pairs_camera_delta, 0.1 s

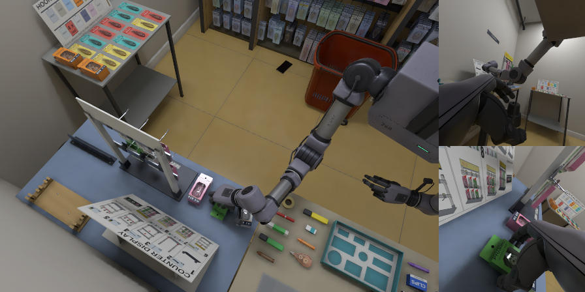R 13 240 1071, 1 48 88, -89 -39 23, 65, tips 15 7 124, 24 87 125, 5 87 125, -11 40 66, -27 38 59. L 628 133 1085, -52 -40 75, 82 0 57, 63, tips 15 -8 124, 24 -86 126, 5 -86 125, -11 -40 66, -27 -38 59. Base. Camera 1072, -1 -48 -88

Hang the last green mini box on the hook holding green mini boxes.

R: position x=+0 y=+0 z=+0 rotation rx=-0.1 ry=+0.0 rz=+0.0 grip=+1 thumb thumb_x=+0 thumb_y=+0 thumb_z=+0 index index_x=+0 index_y=-1 index_z=+0 middle middle_x=+0 middle_y=-1 middle_z=+0 ring ring_x=+0 ring_y=+0 ring_z=+0 little little_x=+0 little_y=+0 little_z=+0 | L: position x=+0 y=+0 z=+0 grip=-1 thumb thumb_x=+0 thumb_y=+0 thumb_z=+0 index index_x=+0 index_y=+0 index_z=+0 middle middle_x=+0 middle_y=-1 middle_z=+0 ring ring_x=+0 ring_y=+0 ring_z=+0 little little_x=+0 little_y=+0 little_z=+0 | base forward=+0 left=+0 turn_left=+0.0
